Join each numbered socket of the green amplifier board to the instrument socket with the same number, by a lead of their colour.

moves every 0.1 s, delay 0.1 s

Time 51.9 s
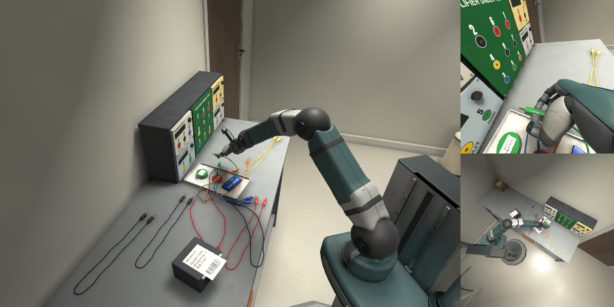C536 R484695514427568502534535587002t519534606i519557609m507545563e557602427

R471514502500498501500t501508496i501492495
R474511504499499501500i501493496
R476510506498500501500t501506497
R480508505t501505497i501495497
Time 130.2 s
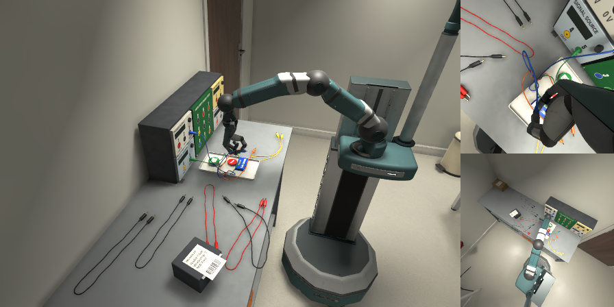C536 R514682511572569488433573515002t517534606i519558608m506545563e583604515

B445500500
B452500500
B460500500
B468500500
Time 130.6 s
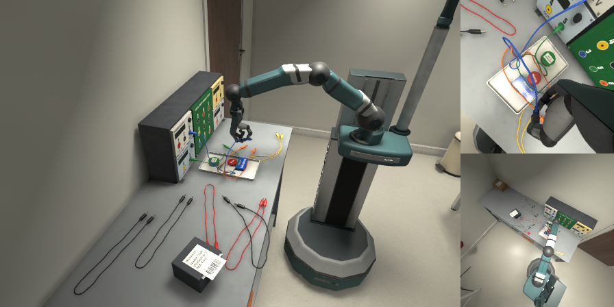C536 R521682535572569488433573515002t517534606i519558608m506545563e590604539

B477500500
B486500500
hold
hold
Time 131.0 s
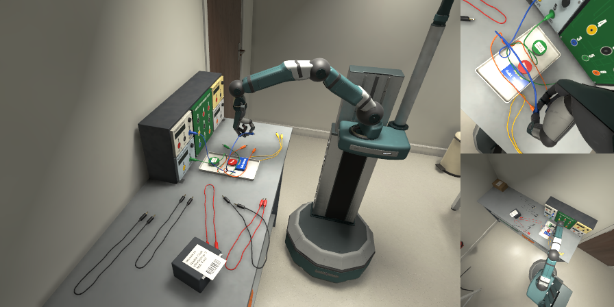C536 R524682545572569488433573515002t517534606i519558608m506545563e593604549

R497501498500495502500 B500500500
R493502499499490504500
R489503499498484506500
R485505497498479509500
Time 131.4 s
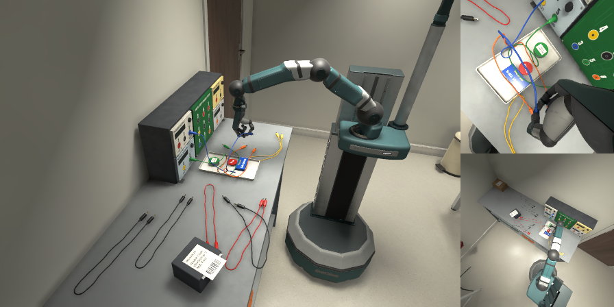C536 R523683545570571493430571509002t517534606i519558608m506545563e593605549

R483506496498474511500
R482506497499471512500t501506498i501494497
R481507497500470513500t501507497i501493496
R482507496502470513500t501508496i501492496
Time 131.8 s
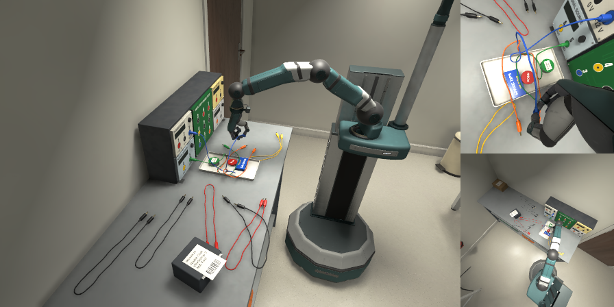C536 R515686545557580516422559479002t517534606i519558608m506545563e593605547

R482507496503470512500t501509495i502491495
R482507497504471512500t501510495i502490495
R482508498505471513500
R483508498507471513500
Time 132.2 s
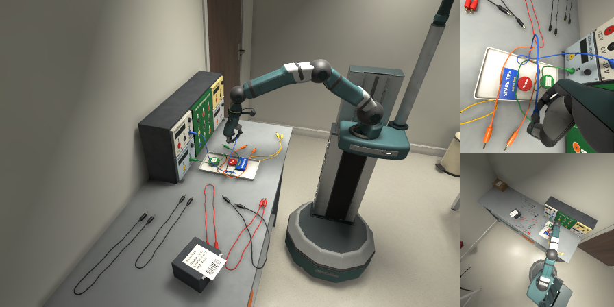C536 R506689544529587539429547447002t517534606i519558608m506545563e594604545

R483508497508471513500i502490494
R482509497509471514500
R482509498510472514500
R482509499512473513500
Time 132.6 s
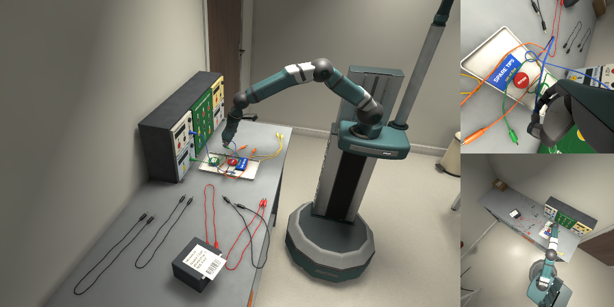C536 R496693544491584554449542425002t517534606i519557608m506545563e595603544

R481510500513474513500
R480512500513477513500
R478511501511481511500
R477511503510486508500
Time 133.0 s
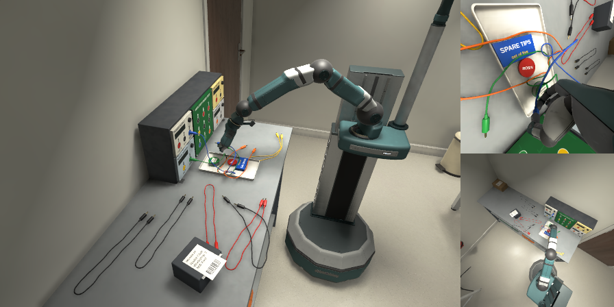C536 R486697544454568557472550418002t517534606i519557608m506545563e594604543

R477511505506492505500
R477510506503496502500
R481508506
R486506504501500500500
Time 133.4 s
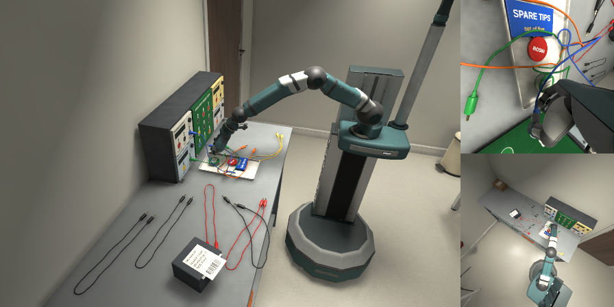C536 R475701546440558556479556420002t517534606i519557608m506545563e588612544

R492503502t502509496i501491495
Rt502506498i500494497
Rt502505498i500495497
Rt501505498
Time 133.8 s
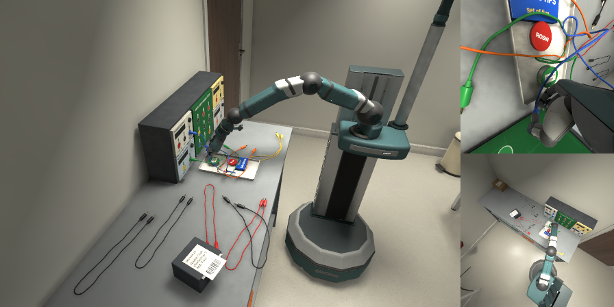C536 R471703547441557556479557420002t518534606i519557608m506545563e586617544

hold
hold
R496499502501499500500
R493499504
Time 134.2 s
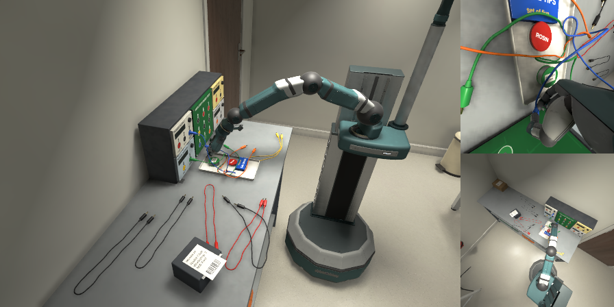C536 R471703547440557556479557420002t518534606i518557608m506545563e586617544

R492499503501499499500
R493500502
hold
R499500501
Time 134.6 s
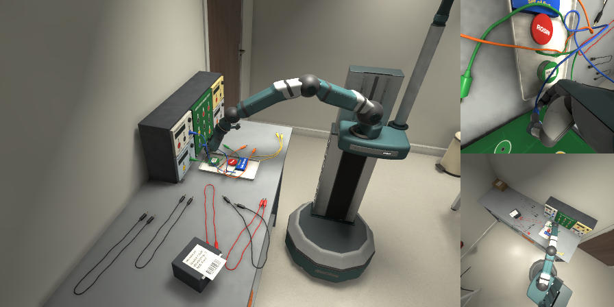C536 R468703548440557556481558421002t518534606i518557608m506545563e584621545

hold
hold
hold
hold
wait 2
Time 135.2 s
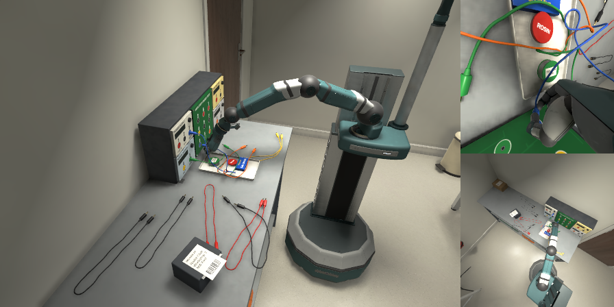C536 R468703549440557556481558421002t518534606i518557608m506545563e584621545

hold
R496500501
R493500502t500507497i501493497
R490500503t500510495i502491495
R490501503501500500500t500512494i502489494
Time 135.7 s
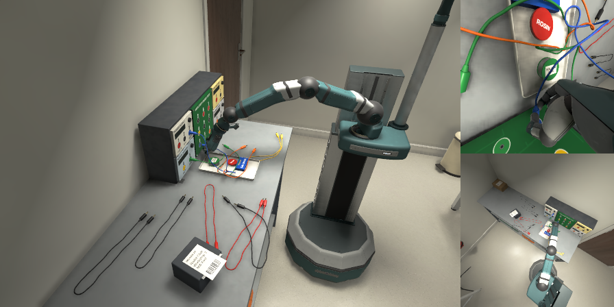C536 R466702549440557556481558421002t518534606i518557608m506545563e583623545

R491500503t501513493i503488493
R492500503t501515492i503486492
R494501502t501517491i501485491
Rt501518490
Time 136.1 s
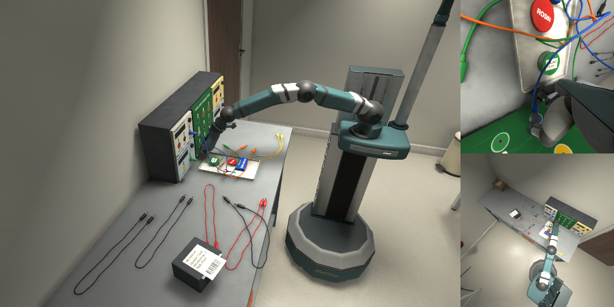C536 R463702550440557557481559421001t518534606i522557608m506545563e582627545

hold
Ri502484490
hold
Rt503517490i502485491
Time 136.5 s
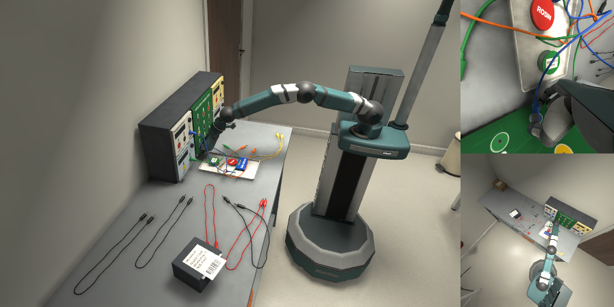C536 R463703550440556557481559421002t517534606i519557608m506545563e581628545

R499500500t502516491i502486492
R500500500t502512494i502490494
Rt500504498i501496498
Rt500499500i500501500
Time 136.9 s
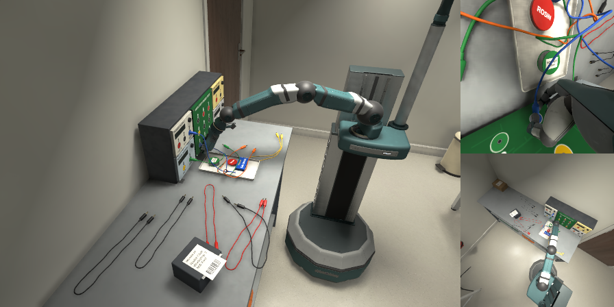C536 R463702550440556557481559421002t518534607i520557608m506545563e581628545

Rt499496501i499503500
Rt499494501i499505500
Rt500494501i499507499m500499505
Rt501498499m500499506
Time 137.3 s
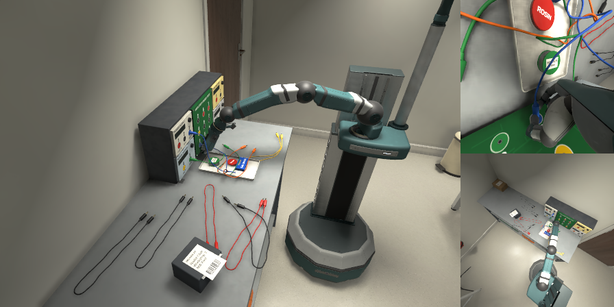C536 R463703550440557557481559421008t517530607i519561608m506545563e581628545

Rt501501499i499503500m500500506
R501500500500500500500m500500506
R504500499i500499500m500499505
R508500498i500499500m500499504
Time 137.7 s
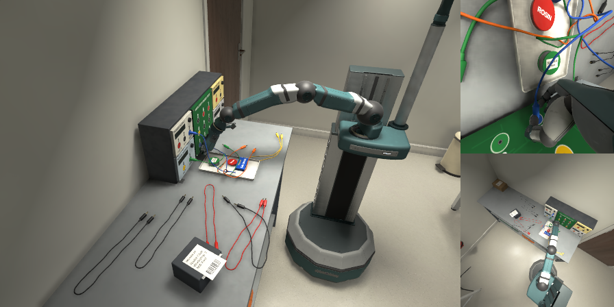C536 R463703550440557557481559421010t518529607i518565608m506544571e581628545

R512499497
R514500496
R511500497499500500500
R508500498m500500501
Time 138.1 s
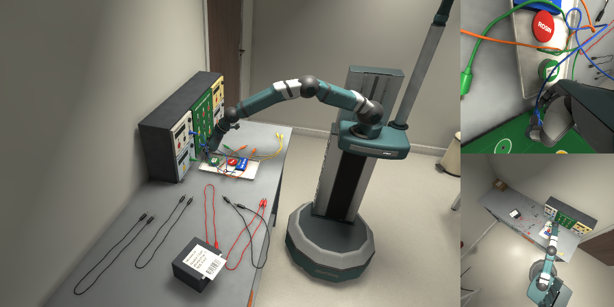C536 R468703549440557556481558421009t518529607i518564608m506543574e584621545

hold
R501500499500500500500
hold
R500500500t500505500i501495500
hold
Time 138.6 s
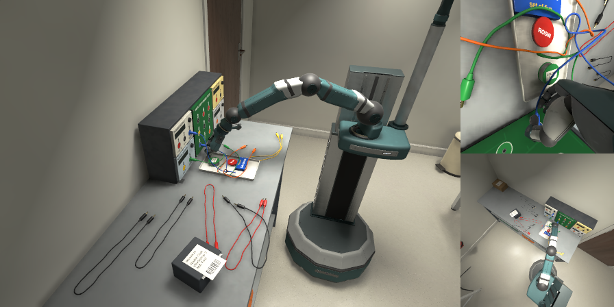C536 R470703548440557556481558421009t518530606i518564608m507543574e585619544

Ri501495500
Ri500495500
Rt500501500i500495500
Rt500497500i500495500
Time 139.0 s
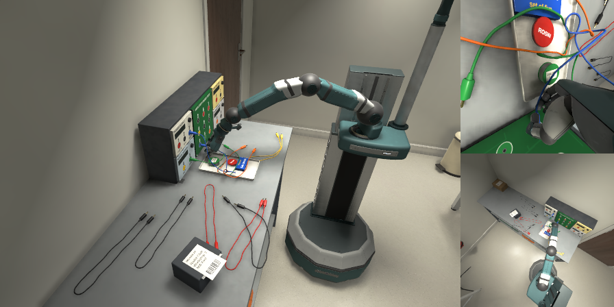C536 R470703548440557556481558421001t518535607i519559608m507543574e585619544

Rt500496500i501495500
Rt500500499i500499499
Rt501505498i501497498m500500498
Rt501510496i501493495m500500497
